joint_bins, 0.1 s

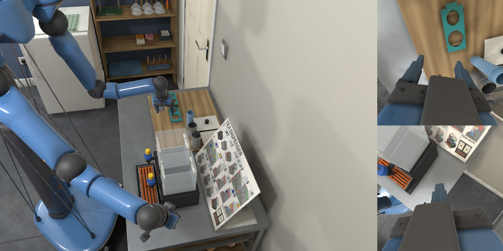R joints 23 44 48 35 -91 -87, 683 -332 200, 24 52 -82, 91 -42 0, 0. L joints 11 12 90 -10 -97 75, 515 335 109, 5 18 -98, 100 -6 4, 76. Torso joints 780. Base. Camera 785 -861 1194, -8 71 -70, 99 14 3

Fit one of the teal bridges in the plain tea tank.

128 128 127 128 128 128 0 132 137 109 128 135 139 205 128 128 128 128
